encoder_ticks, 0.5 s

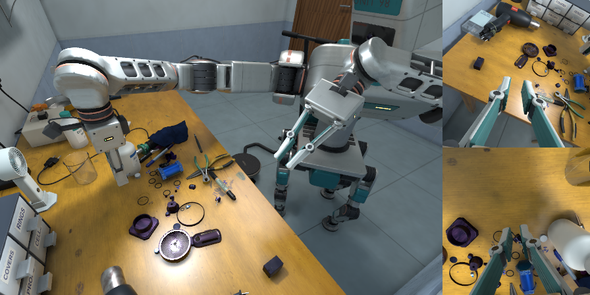R joints 151 45 -84 34 -150 135 151, 777 -633 828, 2 -3 -100, -56 -83 1, 15. L joints 153 -5 -79 89 -144 88 -134, 685 -231 925, 60 -47 -64, -53 -84 12, 21. Torso joints 24. Camera 1067 -260 1234, -75 -24 -62, -31 95 0
3764,2564,1097,2429,344,3579,3770,15,3783,1986,1154,3064,415,3051,520,21,24

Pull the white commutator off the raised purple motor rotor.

3816,2485,998,2474,398,3783,3818,0,3763,1984,1136,3063,365,2982,512,21,24
